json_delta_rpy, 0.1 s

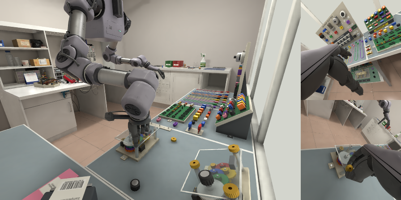R 349 -456 86, 0 0 -100, -33 94 0, 19, tips 14 29 124, 22 64 125, 5 64 125, -11 40 66, -27 37 59. L 290 320 190, 24 0 -97, -97 0 -24, 96, tips 15 12 123, 26 -105 124, 5 -106 125, -16 -106 122, -40 -102 103. Base. Camera 504 -867 391, -22 92 -31, 97 22 -1

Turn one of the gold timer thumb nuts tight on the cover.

{"right": {"position": {"x": -0.4, "y": 0.5, "z": -0.4}, "rotation": {"roll": -0.1, "pitch": -0.1, "yaw": -11.1}, "grip": 0.03, "thumb": {"thumb_x": 1.0, "thumb_y": 2.8, "thumb_z": -1.2}, "index": {"index_x": -0.1, "index_y": -1.2, "index_z": -0.7}, "middle": {"middle_x": 0.0, "middle_y": -1.6, "middle_z": -0.7}, "little": {"little_x": 0.0, "little_y": 0.0, "little_z": -1.3}}}
